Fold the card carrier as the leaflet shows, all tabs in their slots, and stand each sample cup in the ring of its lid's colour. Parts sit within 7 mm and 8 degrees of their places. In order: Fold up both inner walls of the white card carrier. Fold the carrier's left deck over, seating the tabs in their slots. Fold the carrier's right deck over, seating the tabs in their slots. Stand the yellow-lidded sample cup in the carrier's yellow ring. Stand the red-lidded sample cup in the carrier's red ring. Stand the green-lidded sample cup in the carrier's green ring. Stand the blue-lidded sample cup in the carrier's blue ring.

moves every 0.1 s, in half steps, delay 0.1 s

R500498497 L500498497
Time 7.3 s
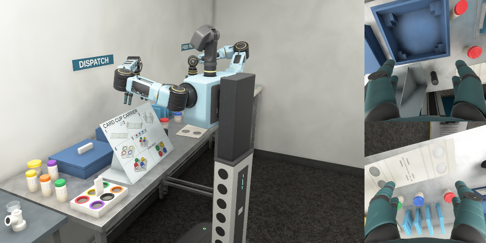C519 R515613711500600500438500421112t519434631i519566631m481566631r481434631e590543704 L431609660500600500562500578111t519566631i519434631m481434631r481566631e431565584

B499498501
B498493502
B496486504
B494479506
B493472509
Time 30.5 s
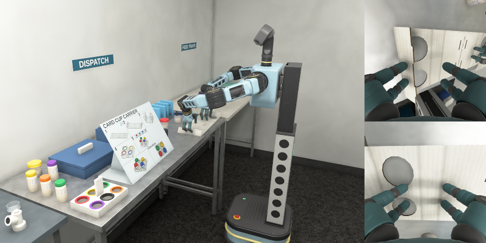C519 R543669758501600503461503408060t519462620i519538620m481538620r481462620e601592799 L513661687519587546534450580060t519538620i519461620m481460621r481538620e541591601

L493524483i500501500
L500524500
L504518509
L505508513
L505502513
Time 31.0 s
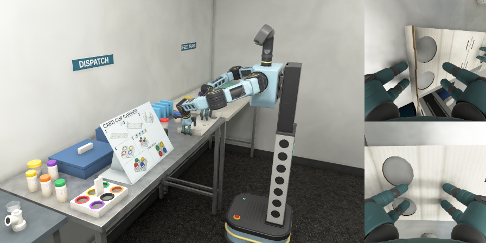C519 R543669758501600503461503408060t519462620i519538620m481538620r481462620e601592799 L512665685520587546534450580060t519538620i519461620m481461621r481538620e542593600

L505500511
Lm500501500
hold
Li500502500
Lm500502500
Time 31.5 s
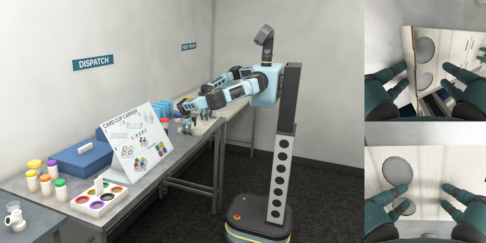C519 R543669758501600503461503408059t519462620i519538620m481538620r481462620e601592799 L512665686519587545534451580061t519538620i519461620m481461620r481538620e542593601

hold
Li500503500m500503500
L502500506
Ri500506502 L502496506
L505488507i500503500
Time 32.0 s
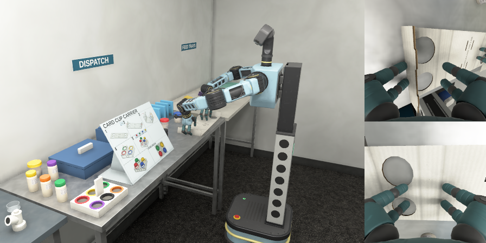C519 R543669758501600503461503408059t519462620i519538620m481538620r481462620e601592799 L512665686519587545534451580060t519538620i519461620m481461620r481538620e542593601

L505482507
L504476509i500504500m500504500
L505476511
L505474511
L507474512i500505500
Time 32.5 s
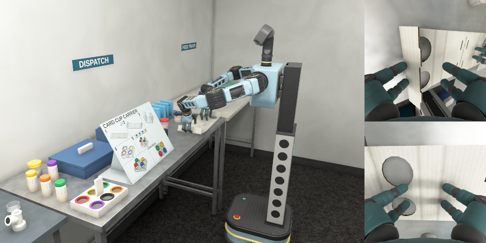C519 R543669758501600503461503408059t519462620i519538620m481538620r481462620e601592799 L513661687519587546534451580061t519538620i519461620m481461620r481538620e542592600

L507474512m500505499
L508472514
L506470515
Ri500507502 L507468517m500505500
L508466519i500505500
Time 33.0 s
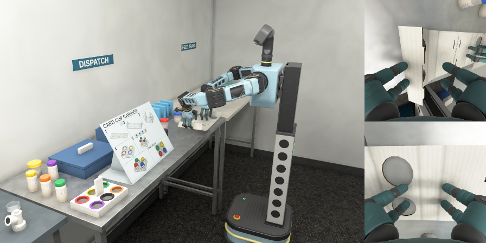C519 R543669758501600503461503408059t519462620i519538620m481538620r481462620e601592799 L514655689519587545534451580060t519538620i519461620m481462620r481538620e542590600

Rm500504501 L512464523
L514462529
L517462536i500504499e489486515
L519464542e484486524
L521466547
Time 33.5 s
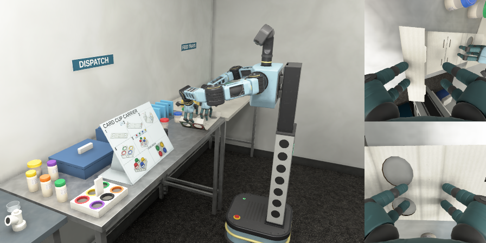C519 R543669758501600503461503408059t519462620i519538620m481538620r481462620e601592799 L516646694519587545534451580058t519538620i519463620m481463620r481538620e540588602

L524470553i500503500m500503500
L525472557502502499500i500502500
Ri500507502 L526476559i500501500m500501501
L526482559
L527488560i500499500m500499500
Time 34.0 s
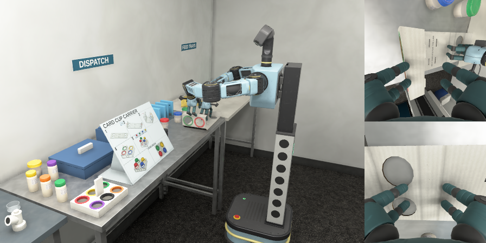C519 R543669758501600503461503408060t519462620i519538620m481539620r481462620e601592799 L520640704520587545535451580057t519538620i519464620m481465620r481538620e536585608

L527494560m500499500
L527500560
Rm500503501 L526506559i500499501m500499500
L524510553i500499501
L518510540i500499501m500499500
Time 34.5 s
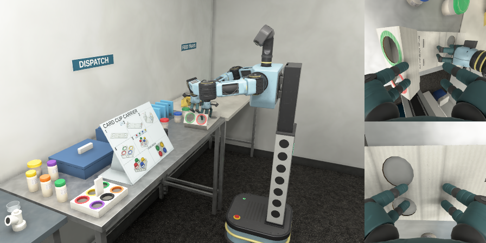C519 R543669758501600503461503408060t519462620i519538620m481539620r481462620e601592799 L527639719520587545535451580058t519538620i519463620m481463620r481538620e533585619

L513510527
L506504510502500499500i500499500m500499500
Rm500502501 L499496492504500498500
L487490468507500497500e509498464
L476488445515500494500e518504439
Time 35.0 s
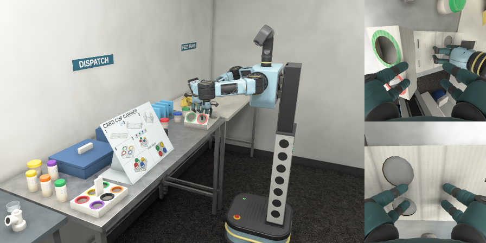C519 R543669758501600503461503408060t519462620i519538620m481539620r481462620e601592799 L528640723520587546535450579059t519538620i519462620m481462620r481538620e531586623

L467492425520500490500e529508417
L461502408523500488500
Rm500501501 L458512401523500488500i500497501m500498501
L456524397522500491500m500497501
Ri500506502 L458530403519500492500
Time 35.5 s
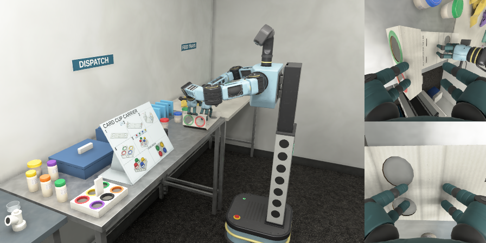C519 R543669758501600503461503408060t519462620i519538620m481539620r481462620e601592799 L520639705526576559530436570058t519538620i519463620m481464620r481538620e538588605

L463534414513500495500i500496501
L471530434m500497500
Rm500501501 L481522458504500498500i500499500m500499500
L490512476i500501500m500501500
L495506489i500502499
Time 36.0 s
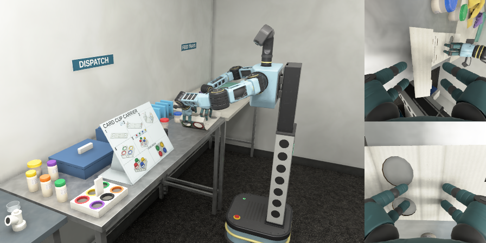C519 R543669758501600503461503408060t519462620i519538620m481538620r481462620e601592799 L514644690528571565528429565061t519538620i519460621m481460620r481538620e545591595

hold
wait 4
Ri500507502 L501502502
L499502503
hold
hold
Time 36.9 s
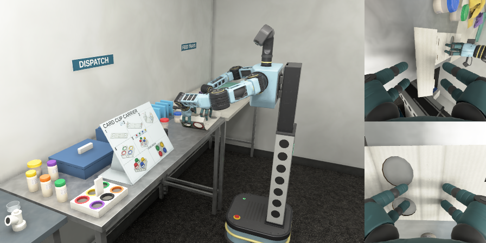C519 R543669758501600503461503408060t519462620i519538620m481538620r481462620e601592799 L513645688528571565528429565059t519538620i519462620m481462621r481538620e546591595

hold
L499506498502500499500t500493494i500509493m500509493r500491493
L498512494504500498500t500488490i500513490m500513490r500487490
L496516491506500498500t500489490m500511490r500488490
L495518489507500497500t500491494i500509494m500509493r500491493
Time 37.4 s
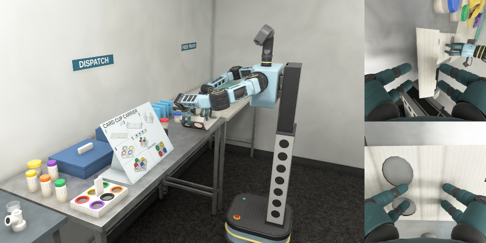C519 R543669758501600503461503408060t519462620i519538620m481538620r481462620e601592799 L513647688528569566528428564041t519529613i519471613m481471614r481529614e546592595

L498518490507500495500t500490498i500509497m500508497r500491497
Rm500500501 L497518493506500498500t500489500i500510499m500510499r500490499
L501516502504500498500t500488500i500513500m500513500r500488500
L505514511t500498498i500503498m500504498r500497498
L509514516t500495496i500509495m500509495r500491495
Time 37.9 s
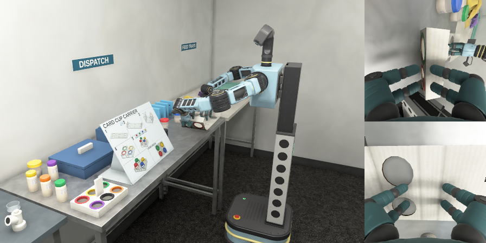C519 R543669758501600503461503408059t519462620i519538620m481538620r481462620e601592799 L512651686530566569526425560011t519513609i519485610m481485610r481515609e546594595

Ri500508502 L509514516t500498499i500502498m500502498r500498498
L505512513t500494498i500509496m500508496r500492496
L505508513t500492496i500511493m500511493r500489493
L509498522496500502500t500500501i500501501m500501501r500499501
L515490533491500504500t500498500i500504499m500504499r500496499
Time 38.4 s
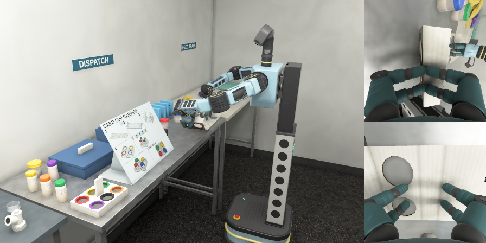C519 R543669758501600503461503408059t519462620i519538620m481538620r481462620e601592799 L514653689530566569526425560000t519507604i519494604m481494604r481506604e546595596

L519484542480500508500t500504505i500496505m500496505r500504505
L521484547468500513500
L524482553463500515500i500495504e466472544
L525484557461500516500t500501501i500495505m500495505e461468557
L527486560461500516500i500495505e458470571
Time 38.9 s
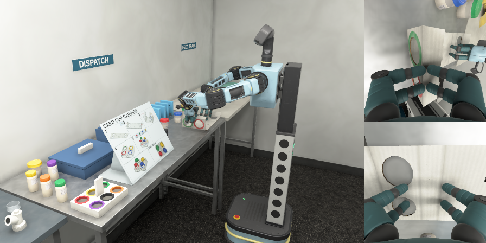C519 R543669758501600503461503408059t519462620i519538620m481538620r481462620e601592799 L517649698524580555532440573001t519510609i519493606m481492606r481510609e541592601

Ri500509502 L527492562461500516500i500495505m500495505e459470579
L528498564460500518500i500495504
L528506564460500518500
L528514564462500518500
L527520560462500518500m500498501
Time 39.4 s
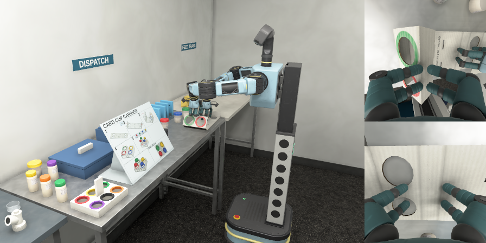C519 R543669758501600503461503408060t519462620i519538620m481538620r481462620e601592799 L523649712513595528538470588005t519510609i519489610m481489611r481510609e532585620

L524528555462500518500i500498501
L522532549464500517500m500499500
L518530540467500515500i500499500
L514526529471500514500i500500499m500501499
L509522516482500509500i500501499m500502498
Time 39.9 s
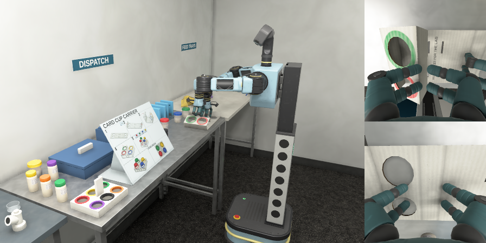C519 R543669758501600503461503408060t519462620i519538620m481539620r481462620e601592799 L528655723500600499540501592007t519510609i519487611m481487611r481510609e530583646

L505518507i500501499
L501516502i500501500m500502499
Rm500499500 L500516500i500502500
L498514496
Ri500507502m500498500 L497512493i500501500
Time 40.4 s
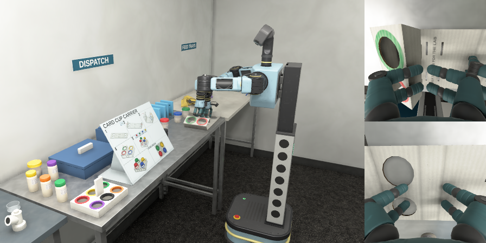C519 R543669758501600503461503408060t519462620i519539620m481539620r481462620e601592799 L529659724497600493540507592005t519510609i519489609m481490609r481510609e532584654

L496508491
L496508491
L497506493
L498506494
Lm500499501
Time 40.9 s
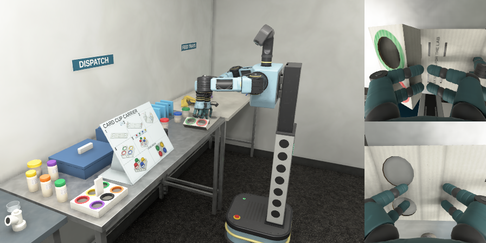C519 R543669758501600503461503408060t519462620i519539620m481539620r481462620e601592799 L528661723497600494539507592004t519510609i519490609m481490609r481510609e531585653

Rm500497501
hold
hold
Ri500507502 L499486498t500512500i500486500m500485500r500512500
L499470498t500520506i500473506m500472506r500522507
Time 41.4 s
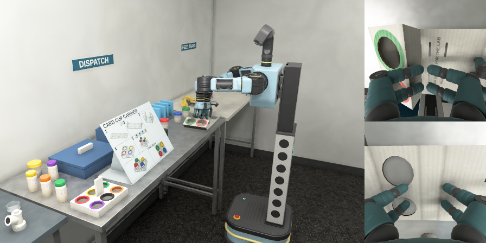C519 R543669758501600503461503408060t519462620i519538620m481539620r481462620e601592799 L528661723497600493539507592004t519511609i519490609m481490609r481510609e531585653

Ri500507502 L501446497502500499500t500525510i500467508m500466508r500524510
Rm500497500 L500428496504500498500t500517509i500470508m500469508r500519510
L499416492505500496500t500510505i500475506m500472505
L492412481505500496500i500491503m500476502
L479426454512500493500i500500501m500492501
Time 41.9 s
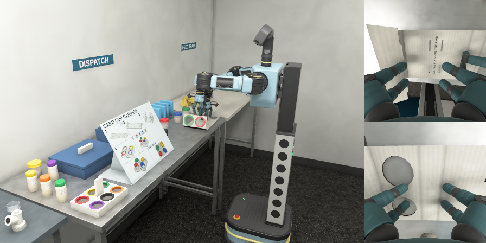C519 R543669758501600503461503408060t519462620i519538620m481538620r481462620e601592799 L528646722498600496540504592063t519537620i519458621m481458621r481537620e531579649

L467448423521500489500i500504499m500503499r500501500
Ri500506502 L456470397529500486500i500504499m500507498
L452488386532500487500m500506498e521512345
L453504390533500486500
L458514401534500484500
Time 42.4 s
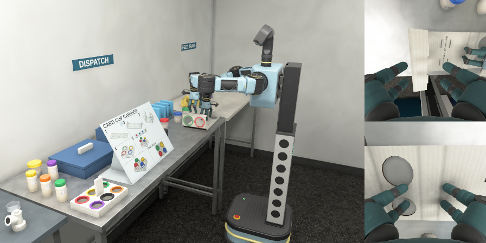C519 R543669758501600503461503408059t519462620i519538620m481537620r481462620e601592799 L520637703506599515539484590060t519538620i519461620m481460621r481538620e531577624

L464524417538500482500
L470532432538500482500
Rm500499501 L478536446536500483500
L483534457533500485500
L487528468526500489500
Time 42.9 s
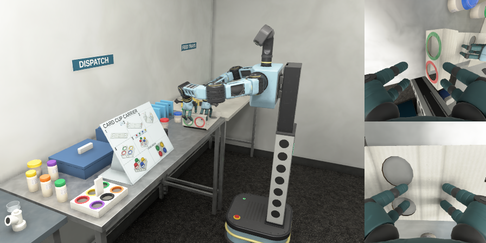C519 R543669758501600503461503408059t519462620i519538620m481537620r481462620e601592799 L513643687519588543535453581060t519538620i519462620m481461620r481538620e541584600

L489518479517500493500
Ri500508502m500500501 L495510489509500496500
L498506496
L500502500502500499500
hold
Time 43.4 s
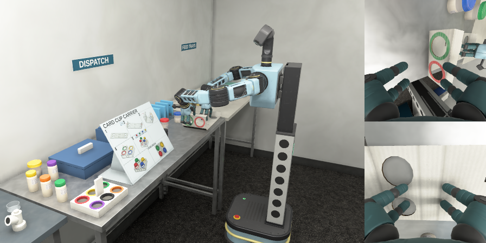C519 R543669758501600503461503408059t519462620i519538620m481537620r481462620e601592799 L511646683523582552533443575060t519538620i519462620m481461620r481538620e545587595

hold
Rm500501501 L505508507504500498500
L507518512509500496500
L510532520517500493500
L511542526520498492500
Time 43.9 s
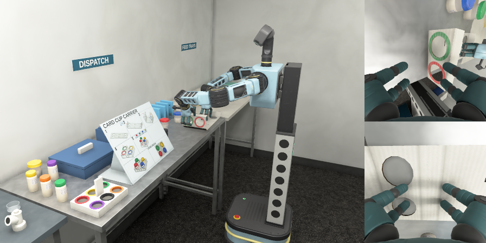C519 R543669758501600503461503408059t519462620i519538620m481537620r481462620e601592799 L512648685524580556532439573060t519538620i519462620m481461620r481538620e545588595

Rm500501501 L514544535524498490500
L519538542524500490500
L522524549522500491500
Ri500508502m500502501 L524512553517500493500
L525504557511500495500e486510525
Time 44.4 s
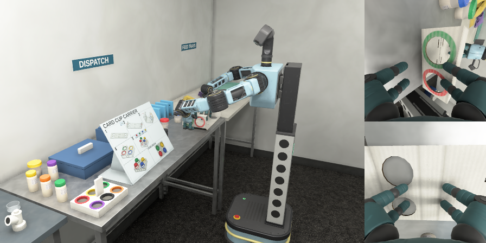C519 R543669758501600503461503408059t519462620i519538620m481537620r481462620e601592799 L516656694530567568527426561060t519538620i519462620m481461620r481538620e544595598

L525504557507500497500
L524508553500500500500
Ri500508503 L521512546493500503500
L516510534481500508500
Rm500502501 L512508525474500511500
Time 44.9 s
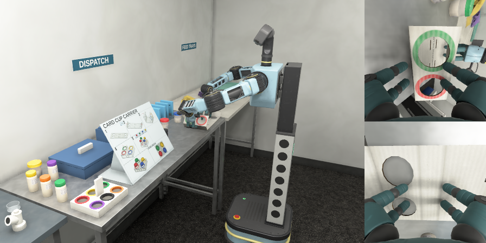C519 R543669758501600503461503408060t519462620i519538620m481538620r481462620e601592799 L521658705530566569526425560060t519538620i519462620m481461620r481538620e541597604

L508504520471500514500
L508504519469500515500
Rm500502501 L508504519469500515500
L509504518468500513500
L509506516468500513500
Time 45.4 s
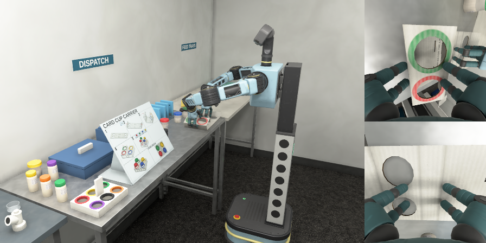C519 R543669758501600503461503408060t519462620i519538620m481538620r481462620e601592799 L522659709523582552533443576060t519538620i519462620m481461620r481538620e536592612

L506506515471500514500
Ri500508502 L505506513473500513500e483470548
L505506511477500512500m500501500e485476549
Rm500503501 L503504507481500508500
L502502506489500505500i500501500
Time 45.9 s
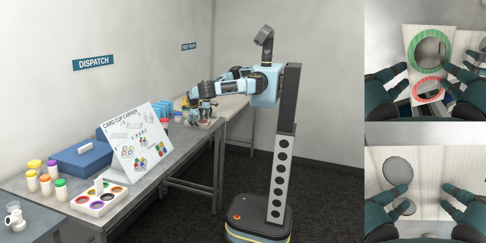C519 R543669758501600503461503408060t519462620i519538620m481538620r481462620e601592799 L523661712515593535537462585061t519538620i519461620m481461620r481538620e532586622

hold
Li500502500
hold
Lm500502500
hold
Rm500502500
Ri500507502 L501502502496500502500
L502502504493500503500
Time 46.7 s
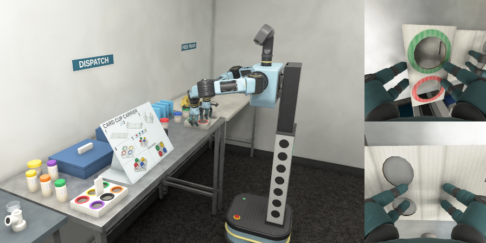C519 R543669758501600503461503408060t519462620i519539620m481538620r481462620e601592799 L524661712513594530538467587061t519538620i519461620m481461620r481538620e531585625

L502502506491500504500i500502499
L502502506491500504500m500502500
L503502503491500504500
Rm500502501 L502502504493500503500i500503500
L501504502494500502500
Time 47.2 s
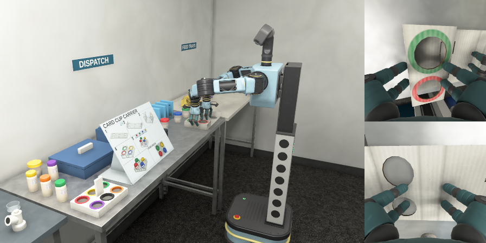C519 R543669758501600503461503408060t519462620i519538620m481538620r481462620e601592799 L524662713511596524538473588060t519538620i519462620m481462620r481538620e530584628

L501504502
L500506500i500502500
L501508502
hold
Ri500506502 L500508500
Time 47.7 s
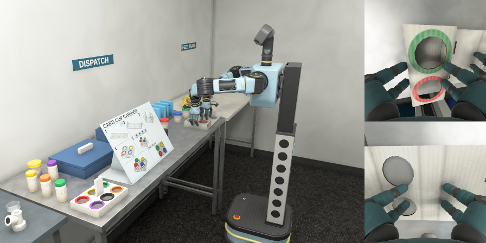C519 R543669758501600503461503408060t519462620i519539620m481538620r481462620e601592799 L524662713510597522539476589060t519539620i519462620m481462620r481538620e530583630

Lt500499500
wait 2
L499496498500500500500t500498501
L498486496r500499501
L493474483504500498500
R504510498504500498500 L487470468507500497500t500500499i500501500m500500499
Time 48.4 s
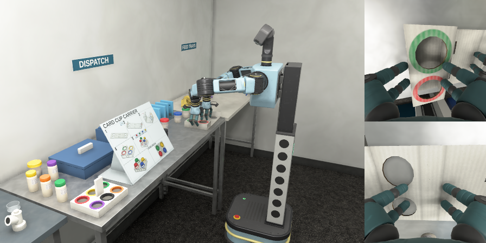C519 R543669758501600503461503408060t519462620i519538620m481538620r481462620e601592799 L524661713510597523539475589058t519538621i519463620m481463620r481538620e530583629

R504500500500500500500 L480480450511500495500i500499501m500499500
R504488500494500502500 L475496439513500495500i500499500r500500499
R504468500487500505500i500505502m500501501 L480514446513500495500t500501500
R506448504480500510500i500499500m500499500 L487526462513500495500i500499500
R513444521472500511500i500496498m500498499 L497530482
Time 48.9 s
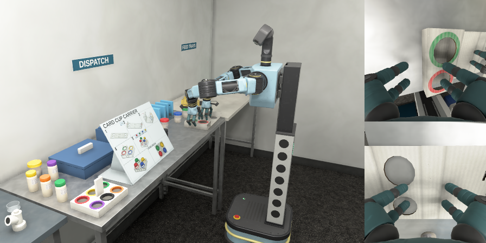C519 R543667758500600499461499408065t519462620i519543622m481540621r481462620e604591801 L519659703513594531538467586058t519538620i519463620m481462620r481538620e533584616

R519452537468500513500i500495498 L500528496504500498500
R524466555468500513500 L503524503
R528480564470500512500 L504520505
R532488569470500512500i500499500
R530492568472500511500 Lr500500501
